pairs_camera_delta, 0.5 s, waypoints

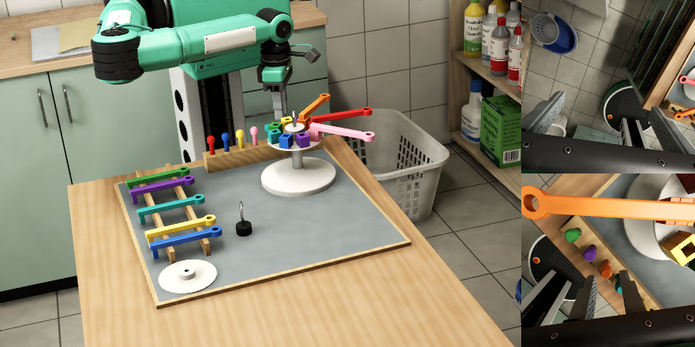R 48 -146 2031, 10 89 45, -22 46 -86, 30. L 421 -417 1922, 9 88 46, -89 27 -35, 110. Base. Camera 1794, -9 -88 -46

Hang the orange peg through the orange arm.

R: position x=+2 y=+23 z=+14 rotation rx=+0.3 ry=-0.1 rz=-0.3 | L: position x=+0 y=+0 z=+0 rotation rx=+0.0 ry=+0.0 rz=-0.1 | base forward=+0 left=+0 turn_left=+0.0
